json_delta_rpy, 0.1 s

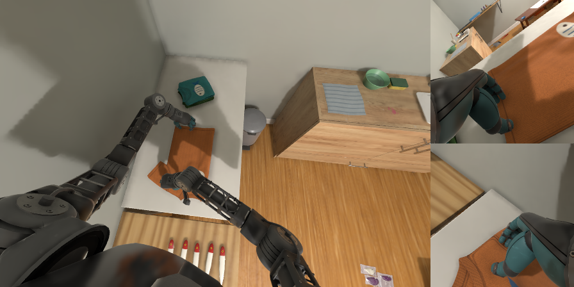R 193 244 27, 1 -1 -100, -38 93 -1, 43, tips 15 18 125, 21 76 125, 4 76 125, -13 77 122. L 484 361 29, -1 -1 -100, -38 93 -1, 43, tips 15 -18 124, 21 -76 125, 4 -76 125, -13 -77 121. Base. Camera 209 26 834, 32 17 -93, 47 -88 0

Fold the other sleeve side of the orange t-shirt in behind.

{"right": {"position": {"x": -0.7, "y": -0.1, "z": -2.1}}, "left": {"position": {"x": -0.2, "y": -0.1, "z": -1.9}}}
